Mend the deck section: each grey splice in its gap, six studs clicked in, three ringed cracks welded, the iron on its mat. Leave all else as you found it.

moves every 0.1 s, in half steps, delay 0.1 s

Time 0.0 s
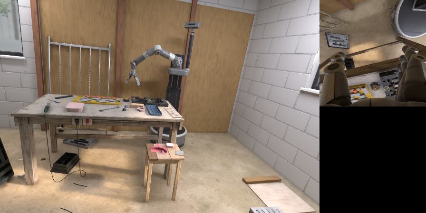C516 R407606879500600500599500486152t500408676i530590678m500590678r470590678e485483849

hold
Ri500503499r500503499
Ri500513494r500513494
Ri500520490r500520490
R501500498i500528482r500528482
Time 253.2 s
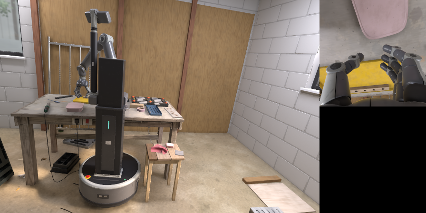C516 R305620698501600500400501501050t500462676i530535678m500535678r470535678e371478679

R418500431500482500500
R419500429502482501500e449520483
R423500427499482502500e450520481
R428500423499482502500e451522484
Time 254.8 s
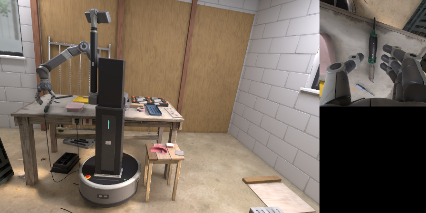C516 R253624632500600500409501458050t500462676i530535678m500535678r470535678e331501660

hold
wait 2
R502498501
hold
hold
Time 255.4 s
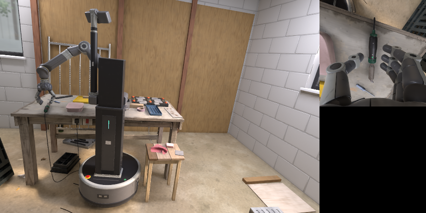C516 R253623633500600500409500458050t500462676i530535678m500535678r470535678e331500660

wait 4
R500522500
R498544499
R498554499
R501552498
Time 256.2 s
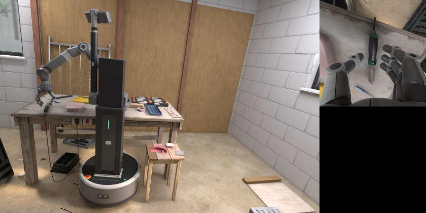C516 R253628633500600500409500458050t500462676i530535678m500535678r470535678e329503660

R503548499
R500546500
R498528499
hold
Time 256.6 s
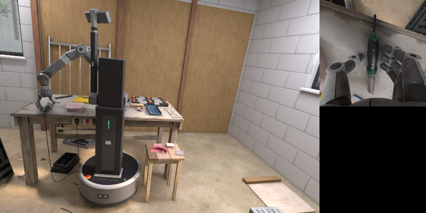C516 R253639632500600500409500458050t500462676i530535678m500535678r470535678e325508660

Rt500504500i500496500m500497500r500496500
Rt500512500i500488500m500489500r500488500
Rt500512500
Rt500512500i500488500m500489500r500488500
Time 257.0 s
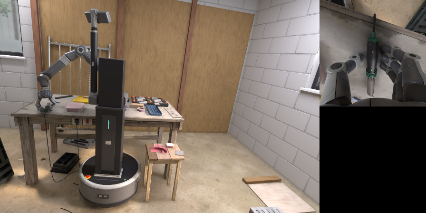C516 R253641632500600500409500458044t500465676i530532678m500532678r470532678e324509660

Rt500501500i500499500m500500501r500499500
Rt500509497i500496499m500497499r500497499
Rt500519492i500491497m500492497r500492497
Rt500527488i500487495m500487495r500487495
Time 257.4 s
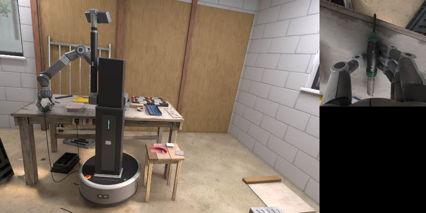C516 R253640632500600500409500458030t500472676i530525678m500525678r470525678e324509660

Rt500525489i500486495m500488496
Rt500525490i500484495m500486496r500485495
hold
hold
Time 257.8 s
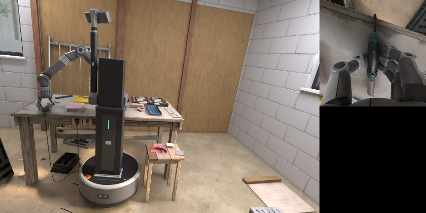C516 R253641632500600500409500458026t500475675i530524678m500524677r470524678e324509660

R502492501i500485495
R502460501
R507426504500502500500
R527414521498506499500
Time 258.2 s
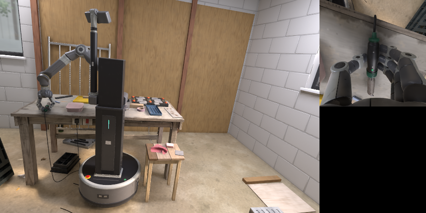C516 R253637632500600500409500458026t500475675i530524678m500524678r470524678e326507660

R550422540497510498500
R567440555494512499500
R579456562492514498500
R583464567493516496500
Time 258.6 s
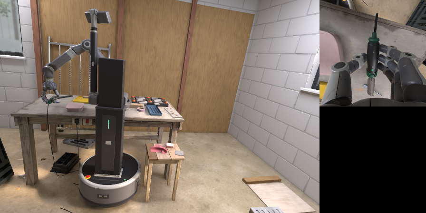C516 R262621640500600497407499464026t500475675i530524678m500524678r470524678e339494666

R583464567493516496500
R583464567491516495500
R583464567491516495500
R582464569493516496500
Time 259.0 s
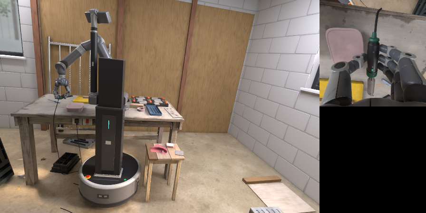C516 R281613654501600491403498476026t500475675i530524678m500524678r470524678e357483672

R581464566493516496500
R584468566491516495500
R585472568490516496500
R585482571492516498500
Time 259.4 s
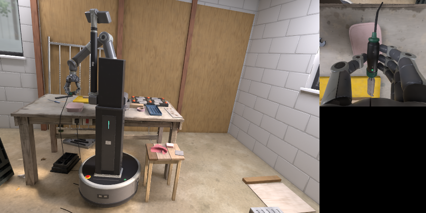C516 R299606668501599484401499488026t500475675i530524678m500524678r470524678e374475671

R588490570492516498500
R588496570492516498500
R585498571491516499500
R585498571491516499500
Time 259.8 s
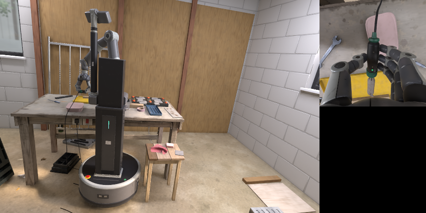C516 R318603683499598478400499500026t500475675i530524678m500524678r470524678e387471667

R587498569494516499500
R587500569494516499500
R587500569492516498500
R588500570492516498500
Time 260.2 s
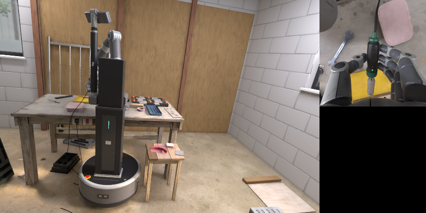C516 R337603698495596472401498513026t500475675i530524678m500524678r470524678e392470666

R588498570493516500500
R587498569493516500500
R585500571493516500500
R585500571493516500500
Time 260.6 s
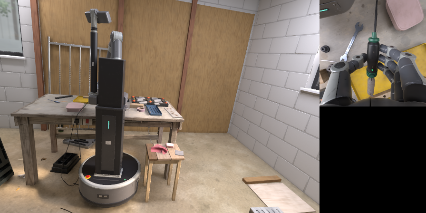C516 R356603713490594466403499525026t500475675i530524678m500524678r470524678e396471672

R587498569493516500500
R587500569493516500500
R585500568493516503500
R587500569493516503500
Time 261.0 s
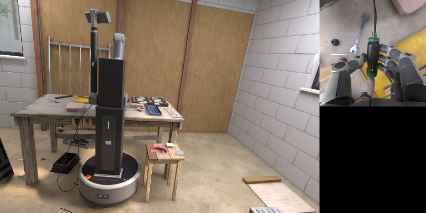C516 R375603728484591462407499537026t500475675i530524678m500524678r470524678e400474683

R587498569495516501500
R587500569493516500500e523528559
R584500566492514502500e525532560
R575500558495512501500
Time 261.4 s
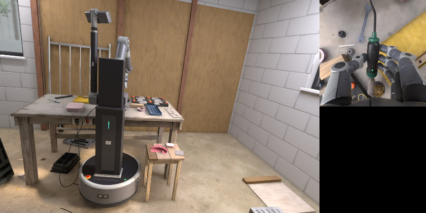C516 R395603744476588459413499549026t500475675i530524678m500524678r470524678e406479695

R561500546497512501500
R533498527
R508498510500502500500
R498498499
